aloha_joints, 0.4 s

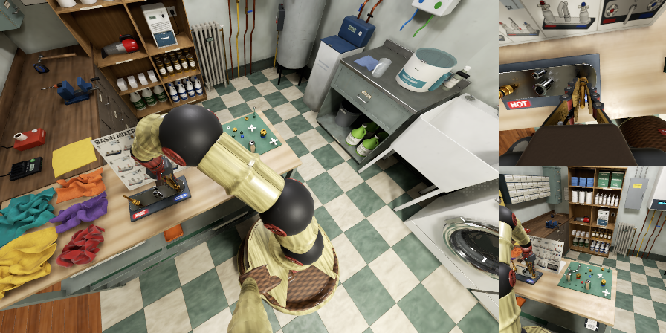R joints -39 24 27 84 0 45 39, 508 394 85, 0 0 -100, 0 -100 0, 13. Torso joints 246. Base. Camera 39 171 860, 46 -19 -86, -38 -93 1
[-0.688, 0.418, 0.479, 1.458, 0.005, 0.783, 0.684, 0.10, 0.246, 0.000, 0.000, 0.000]

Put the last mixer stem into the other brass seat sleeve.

[-0.688, 0.418, 0.479, 1.459, 0.005, 0.783, 0.684, 0.20, 0.245, 0.000, 0.000, 0.000]
